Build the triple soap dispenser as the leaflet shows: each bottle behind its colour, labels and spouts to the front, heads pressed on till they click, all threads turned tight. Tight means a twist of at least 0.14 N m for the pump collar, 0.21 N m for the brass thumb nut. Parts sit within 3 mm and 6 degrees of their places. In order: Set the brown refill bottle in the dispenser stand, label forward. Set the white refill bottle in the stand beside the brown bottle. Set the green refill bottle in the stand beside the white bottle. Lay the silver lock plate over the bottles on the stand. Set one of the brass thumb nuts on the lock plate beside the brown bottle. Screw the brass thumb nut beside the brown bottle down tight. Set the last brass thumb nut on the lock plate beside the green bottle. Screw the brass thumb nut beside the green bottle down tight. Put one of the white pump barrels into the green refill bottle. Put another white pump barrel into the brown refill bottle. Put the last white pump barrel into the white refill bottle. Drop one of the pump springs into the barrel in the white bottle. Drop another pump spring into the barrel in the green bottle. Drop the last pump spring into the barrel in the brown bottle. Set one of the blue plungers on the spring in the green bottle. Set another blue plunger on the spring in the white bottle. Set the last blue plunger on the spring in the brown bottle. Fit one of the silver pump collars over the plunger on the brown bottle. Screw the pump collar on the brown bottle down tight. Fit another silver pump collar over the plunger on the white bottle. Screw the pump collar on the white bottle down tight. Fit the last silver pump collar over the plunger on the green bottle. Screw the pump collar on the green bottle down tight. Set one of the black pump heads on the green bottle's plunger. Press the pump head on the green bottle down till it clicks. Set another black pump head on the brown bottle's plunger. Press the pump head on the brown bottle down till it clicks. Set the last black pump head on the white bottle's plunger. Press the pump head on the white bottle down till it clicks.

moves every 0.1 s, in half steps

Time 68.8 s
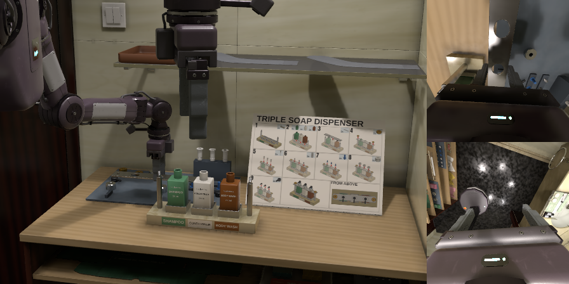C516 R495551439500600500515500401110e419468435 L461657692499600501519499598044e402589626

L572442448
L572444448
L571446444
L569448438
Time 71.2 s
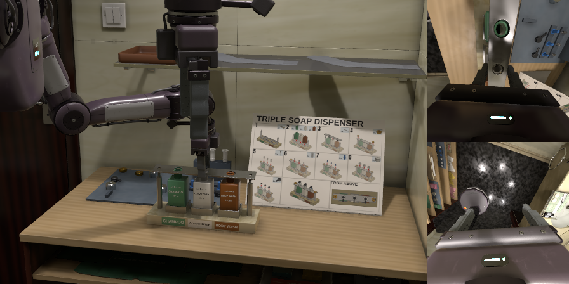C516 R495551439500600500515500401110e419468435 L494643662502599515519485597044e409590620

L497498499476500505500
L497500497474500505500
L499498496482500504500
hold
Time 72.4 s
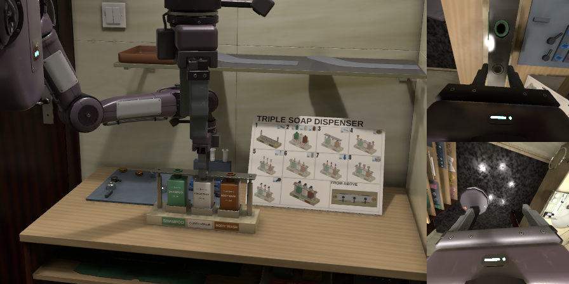C516 R495551439500600500515500401110e419468435 L494645661499600500519500598044e417588616

L496504499
L496504499
L498502501
hold
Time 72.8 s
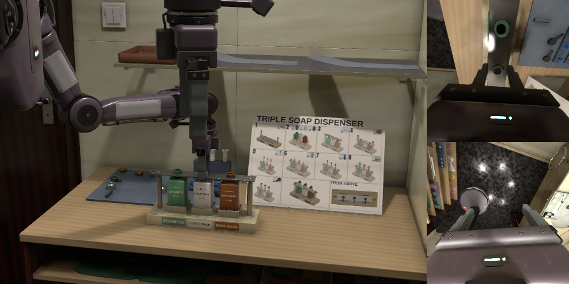C516 R495551439500600500515500401110e419468435 L494646661499600500519500598044e416588616

hold
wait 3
L497496497
hold
hold
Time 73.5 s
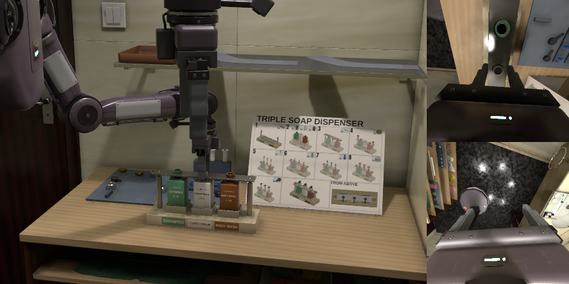C516 R495551439500600500515500401110e419468435 L494646661499600500520500598044e416588616

L496496501
hold
hold
L498506501
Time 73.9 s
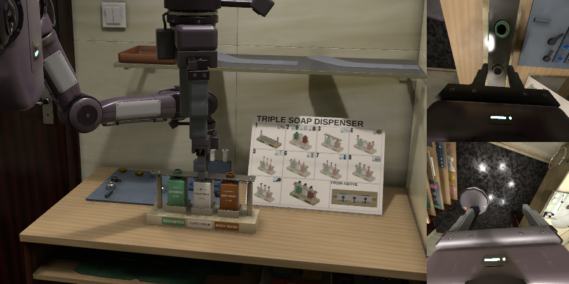C516 R495551439500600500515500401110e419468435 L494646661499600500519500598044e416588616

L498514501500500500515
L498510501
hold
hold
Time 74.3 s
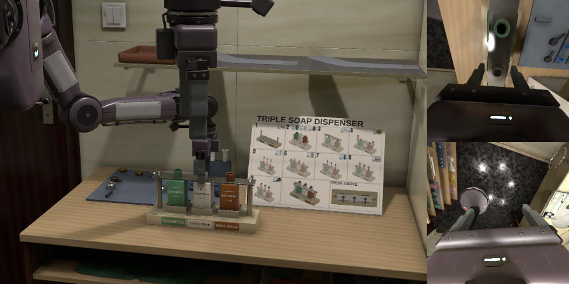C516 R494551439500600500515500401110e419468435 L494648661499600500519500598059e416588617

hold
hold
hold
L497480499
L496460501
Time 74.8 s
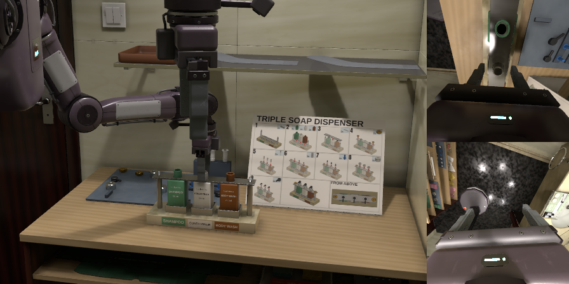C516 R495551439500600500515500401110e419468435 L494645661499600500519500598059e416588617

L494456507501498497500
L490462512501496497500
L476472532503488497500
L465484555504482494497
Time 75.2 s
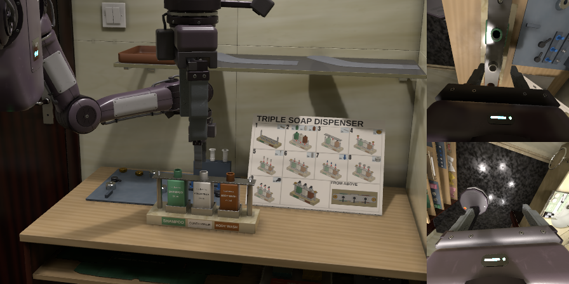C516 R495551438500600500515500401110e419468435 L490638666502600502513498599059e415588615

L453496575504476494500
L446506586505472492500
L443512589507470489500
L442512587507470489500
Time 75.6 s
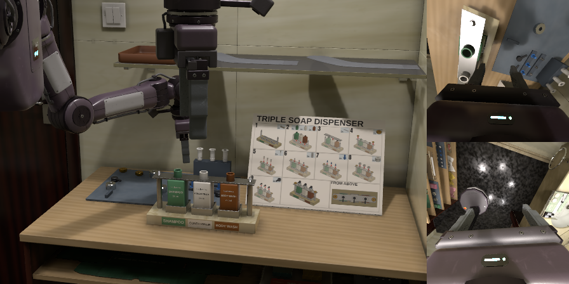C516 R494551439500600500515500401110e419468435 L479640685508599507491494599056e410589619

L444512586505472490492
L444516586505472490488
L442516587505470490500
L442514587505470490500
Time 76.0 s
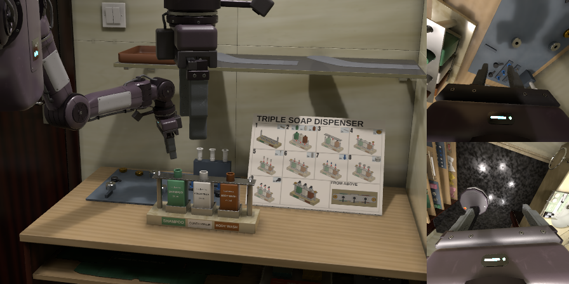C516 R495551439500600500515500401110e419468435 L466643704514598512468492595044e407589624

L444514586504472488500
L444514586504472488500
L444512585502472487500
L444512585502472487500
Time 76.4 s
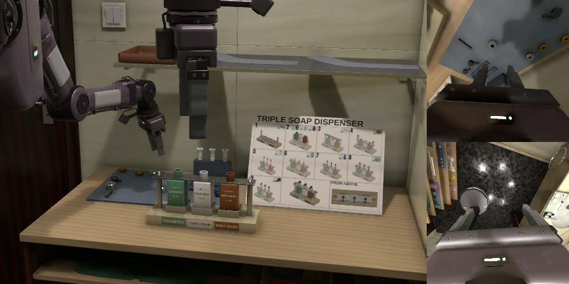C516 R494551439500600500515500401110e419468435 L454647724520596517448495585044e406586632

L447512581502472489500
L452510573502476489500
L461508557503482490500
L474504539502486493500
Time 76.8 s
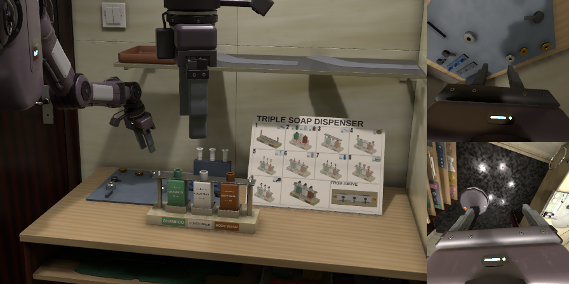C516 R494551439500600500515500401110e419468435 L445649739524594522434499575044e405580641

R497500497 L485500518
hold
L497498497500500500500
hold
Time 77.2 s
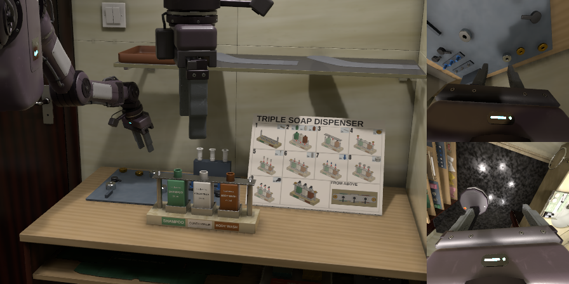C516 R494551439500600500515500401110e419468435 L443649740525594523433500574044e404578643

hold
B499508500
B498522501
B497534502
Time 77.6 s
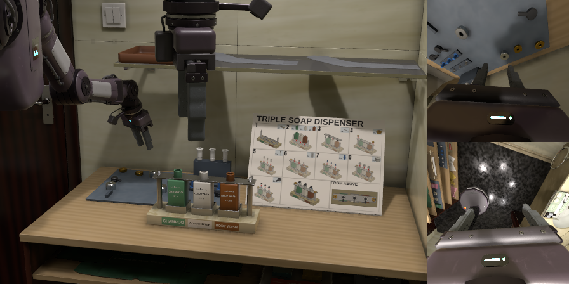C516 R494552442499600501515501401110e418468439 L442648744525594524433499574044e403578647

B496539502
B497535502
B498524501
B499509500
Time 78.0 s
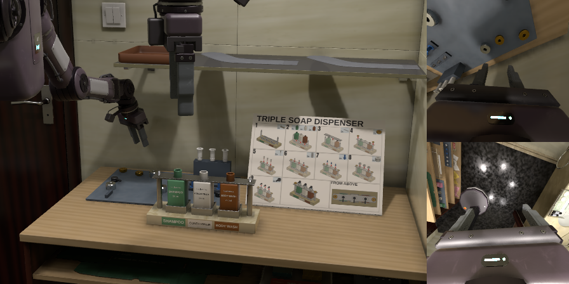C516 R489549462500600499516499401110e415468454 L437651762525594522432501573044e399578662

hold
L503484480
hold
hold
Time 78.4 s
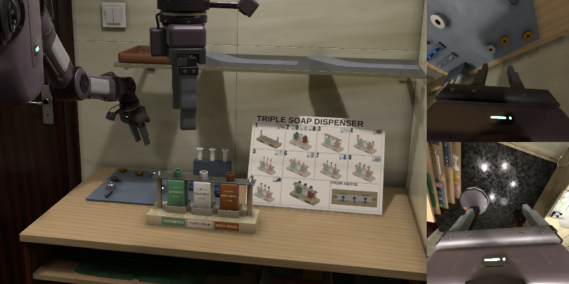C516 R491552455499600501515501401110e415468453 L439648757524594523432499574044e399579661

hold
hold
hold
hold
